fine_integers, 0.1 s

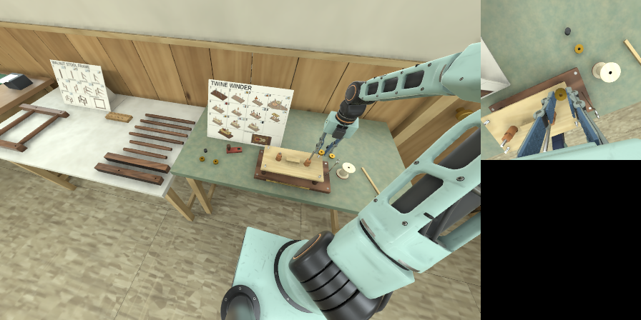R 516 -78 129, 0 0 -100, -11 -99 0, 27. Base. Camera -11 154 692, 55 16 -82, 27 -96 0
51615,-7828,12894,-31339,1792,-17,2676,0,0,0

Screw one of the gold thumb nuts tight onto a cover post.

51560,-7780,12195,-31327,1787,-108,0,15,-21,0
